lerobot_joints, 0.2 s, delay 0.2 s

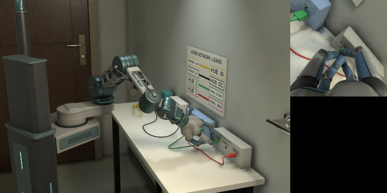R joints 22 83 52 81 -51 19 47, 326 -609 49, 65 -40 -65, -52 -85 0, 1, tips 0 -11 157, 22 0 157, 0 9 157, 12 0 137. Torso joints 539. Base. Camera -941 -1350 666, 72 63 -28, 66 -75 0
{"j1.pos": 22.0, "j2.pos": 82.8, "j3.pos": 51.6, "j4.pos": 80.8, "j5.pos": -50.7, "j6.pos": 19.3, "j7.pos": 46.8, "grip.pos": 1, "thumb_x.pos": 0.0, "thumb_y.pos": -10.9, "thumb_z.pos": 157.1, "index_x.pos": 21.8, "index_y.pos": 0.0, "index_z.pos": 157.3, "middle_x.pos": 0.0, "middle_y.pos": 9.3, "middle_z.pos": 157.0, "ring_x.pos": 11.7, "ring_y.pos": 0.0, "ring_z.pos": 137.2, "t1.pos": 539.4, "forward.pos": 0.0, "left.pos": 0.0, "turn_left.pos": 0.0}

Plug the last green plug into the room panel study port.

{"j1.pos": 22.8, "j2.pos": 79.0, "j3.pos": 52.8, "j4.pos": 78.2, "j5.pos": -49.4, "j6.pos": 18.6, "j7.pos": 49.0, "grip.pos": 0, "thumb_x.pos": 0.0, "thumb_y.pos": 9.1, "thumb_z.pos": 148.3, "index_x.pos": 22.2, "index_y.pos": 0.0, "index_z.pos": 157.4, "middle_x.pos": 0.0, "middle_y.pos": -8.0, "middle_z.pos": 144.9, "ring_x.pos": 11.3, "ring_y.pos": 0.0, "ring_z.pos": 136.9, "t1.pos": 539.4, "forward.pos": -0.1, "left.pos": 0.0, "turn_left.pos": 0.0}
